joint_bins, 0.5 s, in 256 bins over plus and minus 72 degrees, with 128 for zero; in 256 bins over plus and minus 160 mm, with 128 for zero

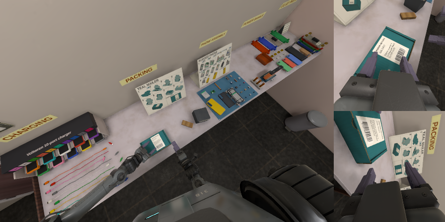R joints -34 17 -46 91 39 13 -80, 247 -92 995, 91 18 -37, 37 7 93, 80. L joints 12 45 -79 95 2 -4 28, 305 74 970, 38 -69 -62, -88 -48 0, 61. Torso joints 741. Base. Head -20 69. Camera 213 -19 1848, 34 -12 -93, -34 -94 0

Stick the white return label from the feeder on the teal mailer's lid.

128 128 128 128 128 128 128 216 127 138 132 125 129 149 131 190 128 128 128 128 128 128
